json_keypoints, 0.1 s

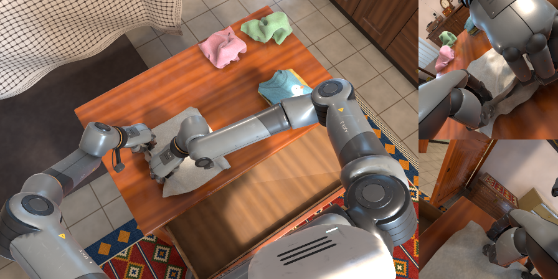R 454 57 804, 1 7 -100, 2 100 7, 0, tips 17 47 120, 25 59 124, 6 56 124, -13 53 121. L 572 79 800, 0 7 -100, -12 99 7, 0, tips 18 -46 120, 25 -61 124, 6 -59 124, -13 -54 121. Base. Camera 143 73 1834, 32 -17 -93, -50 -87 -1
{"right": {"points": [452.5, 49.2, 924.1, 453.5, 47.2, 803.7, 453.9, 67.1, 805.0], "thumb": [17.1, 47.2, 120.5], "index": [24.5, 58.6, 124.5], "middle": [5.6, 56.3, 123.7], "ring": [-13.1, 52.9, 120.9]}, "left": {"points": [571.7, 70.4, 920.0, 570.3, 88.8, 801.0, 572.7, 69.0, 799.6], "thumb": [18.3, -45.5, 119.5], "index": [24.7, -60.7, 124.3], "middle": [5.6, -59.3, 124.4], "ring": [-13.2, -54.1, 121.4]}, "base": [0.0, 0.0, 0.000]}

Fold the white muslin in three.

{"right": {"points": [452.0, 38.7, 930.3, 453.0, 45.2, 810.1, 453.3, 65.0, 812.8], "thumb": [21.1, 69.8, 108.3], "index": [22.5, 40.5, 116.5], "middle": [5.6, 49.2, 120.2], "ring": [-13.2, 53.4, 120.9]}, "left": {"points": [572.9, 54.1, 928.2, 571.6, 81.3, 810.9, 573.1, 61.6, 808.0], "thumb": [21.2, -65.4, 109.4], "index": [22.7, -42.1, 116.7], "middle": [5.6, -50.8, 120.7], "ring": [-13.4, -54.0, 121.4]}}
